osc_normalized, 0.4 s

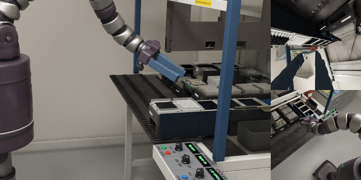R 763 -53 223, 73 -52 -45, 61 78 9, 50. Camera 215 -1487 602, 23 93 -29, 97 -23 3

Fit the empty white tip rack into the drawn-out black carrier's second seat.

done
